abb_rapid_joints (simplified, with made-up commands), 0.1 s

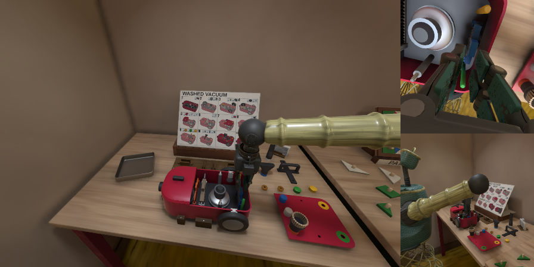R joints 117 32 73 125 -72 -77 76, 544 -2 171, 1 -1 -100, 19 -98 1, 18. Torso joints 592. Base. Camera 135 29 627, 81 28 -52, 33 -94 0
MoveAbsJ [117.3,31.9,73.5,124.6,-72.1,-76.6,76.4], v10, fine, tool0;
g_MoveTo 17.9;
Set_torso [591.5];
Set_base [0.0,0.0,0.0];

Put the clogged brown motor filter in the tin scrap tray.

MoveAbsJ [116.7,26.1,74.6,122.4,-71.3,-75.2,79.3], v300, fine, tool0;
Set_base [0.1,0.0,0.0];
